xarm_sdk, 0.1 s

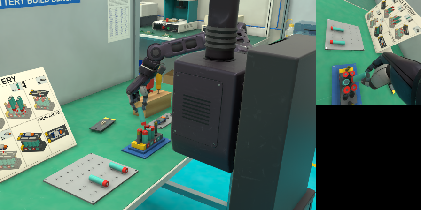R 462 -221 145, -20 -10 -98, 60 78 -20, 6, tips 12 27 105, 13 53 106, 6 38 53, -8 35 47, -18 35 43. Base. Camera -317 674 605, 58 -74 -35, -78 -62 3
arm.set_servo_cartesian([462.4, -221.2, 144.6, -168.6, -5.5, 141.1])
arm.set_gripper_position(61)
arm.move_thumb(12.3, 26.8, 104.7)
arm.move_index(13.2, 52.7, 105.8)
arm.move_middle(5.5, 37.8, 52.8)
arm.move_ring(-8.2, 35.4, 47.2)
arm.move_little(-18.5, 35.2, 42.9)
base.move(0.0, 0.0, 0.0)

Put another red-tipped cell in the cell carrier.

arm.set_servo_cartesian([462.9, -221.5, 142.3, -168.8, -5.3, 141.2])
arm.set_gripper_position(0)
arm.move_thumb(13.2, 37.2, 101.9)
arm.move_index(14.7, 42.2, 102.7)
arm.move_middle(5.5, 37.8, 52.7)
arm.move_ring(-8.3, 34.9, 47.5)
arm.move_little(-18.2, 35.2, 42.8)
